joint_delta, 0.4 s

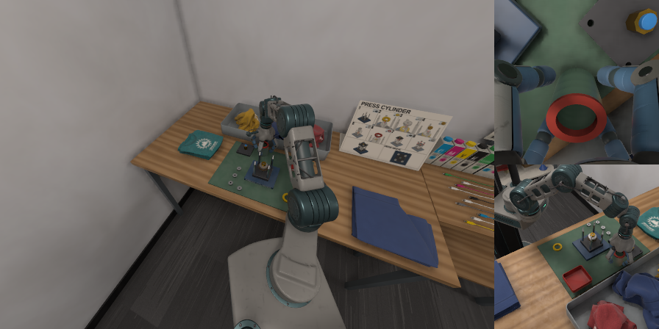R joints 29 -30 48 72 0 60 35, 691 -72 53, 0 0 -100, 83 -55 0, 72, tips 0 -46 157, 46 0 157, 0 46 157, -45 0 157. Torso joints 585. Base. Camera 16 149 733, 64 -12 -76, -18 -98 0

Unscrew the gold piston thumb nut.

R489514452479499568497500t500500500i500500500m500501500r500500500 B500500500
